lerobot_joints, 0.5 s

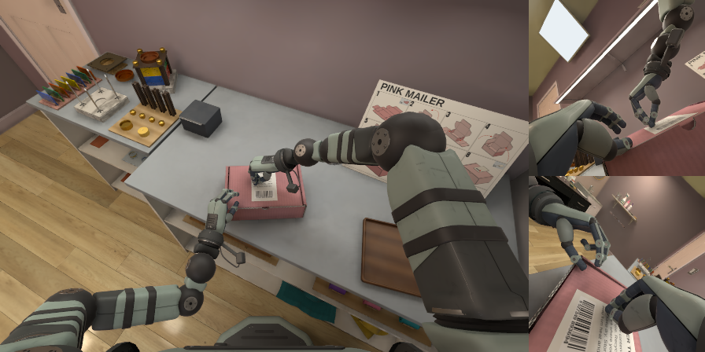R joints 101 -1 11 70 -38 -14 -53, 545 26 90, -3 23 -97, 31 93 21, 0, tips 10 37 101, 16 38 104, 2 38 103, -10 41 101. L joints 26 36 88 102 -71 10 -129, 478 84 99, 78 -41 -46, -56 -15 -82, 15, tips 13 -26 104, 20 -53 106, 5 -54 105, -8 -34 55. Torso joints 767. Base. Head 0 54. Camera 123 0 710, 58 0 -81, 0 -100 0
{"right_j1.pos": 101.4, "right_j2.pos": -0.8, "right_j3.pos": 11.3, "right_j4.pos": 69.7, "right_j5.pos": -37.8, "right_j6.pos": -14.0, "right_j7.pos": -53.1, "right_grip.pos": 0, "right_thumb_x.pos": 10.1, "right_thumb_y.pos": 37.4, "right_thumb_z.pos": 100.7, "right_index_x.pos": 16.4, "right_index_y.pos": 38.3, "right_index_z.pos": 103.9, "right_middle_x.pos": 2.5, "right_middle_y.pos": 38.3, "right_middle_z.pos": 102.7, "right_ring_x.pos": -10.4, "right_ring_y.pos": 40.5, "right_ring_z.pos": 101.4, "left_j1.pos": 25.7, "left_j2.pos": 36.4, "left_j3.pos": 87.9, "left_j4.pos": 101.5, "left_j5.pos": -71.5, "left_j6.pos": 9.9, "left_j7.pos": -128.8, "left_grip.pos": 19, "left_thumb_x.pos": 12.7, "left_thumb_y.pos": -25.7, "left_thumb_z.pos": 103.9, "left_index_x.pos": 19.5, "left_index_y.pos": -53.4, "left_index_z.pos": 105.6, "left_middle_x.pos": 5.1, "left_middle_y.pos": -53.6, "left_middle_z.pos": 105.4, "left_ring_x.pos": -8.0, "left_ring_y.pos": -33.8, "left_ring_z.pos": 55.1, "t1.pos": 766.7, "forward.pos": 0.0, "left.pos": 0.0, "turn_left.pos": 0.0, "pan.pos": 0.0, "tilt.pos": 54.4}

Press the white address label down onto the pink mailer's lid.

{"right_j1.pos": 97.3, "right_j2.pos": 1.5, "right_j3.pos": 11.7, "right_j4.pos": 60.4, "right_j5.pos": -39.0, "right_j6.pos": -20.5, "right_j7.pos": -51.6, "right_grip.pos": 1, "right_thumb_x.pos": 13.1, "right_thumb_y.pos": 41.5, "right_thumb_z.pos": 99.5, "right_index_x.pos": 17.8, "right_index_y.pos": 35.0, "right_index_z.pos": 103.1, "right_middle_x.pos": 3.3, "right_middle_y.pos": 38.8, "right_middle_z.pos": 104.0, "right_ring_x.pos": -10.7, "right_ring_y.pos": 41.5, "right_ring_z.pos": 102.2, "left_j1.pos": 25.5, "left_j2.pos": 35.9, "left_j3.pos": 87.7, "left_j4.pos": 100.3, "left_j5.pos": -71.3, "left_j6.pos": 9.6, "left_j7.pos": -128.3, "left_grip.pos": 30, "left_thumb_x.pos": 9.7, "left_thumb_y.pos": -16.6, "left_thumb_z.pos": 105.0, "left_index_x.pos": 19.5, "left_index_y.pos": -53.4, "left_index_z.pos": 105.6, "left_middle_x.pos": 5.1, "left_middle_y.pos": -53.2, "left_middle_z.pos": 105.4, "left_ring_x.pos": -8.2, "left_ring_y.pos": -33.8, "left_ring_z.pos": 54.6, "t1.pos": 766.0, "forward.pos": 0.2, "left.pos": 0.1, "turn_left.pos": 0.0, "pan.pos": 0.0, "tilt.pos": 54.4}
